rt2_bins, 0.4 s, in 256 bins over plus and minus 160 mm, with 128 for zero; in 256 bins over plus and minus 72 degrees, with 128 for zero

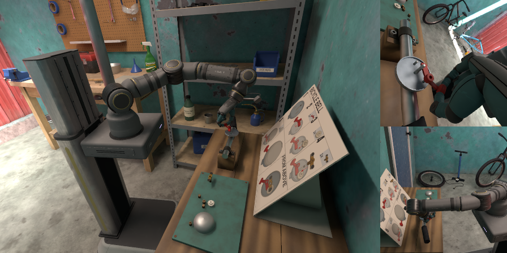R 489 28 93, -7 -4 -100, -80 -59 8, 5, tips 15 26 90, 15 50 92, 6 37 53. Base. Camera 479 -676 506, -16 85 -50, 99 15 -7

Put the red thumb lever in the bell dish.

0 128 129 124 128 128 128 255 128 128 128 128 128 128 128 128 128 128 128 128
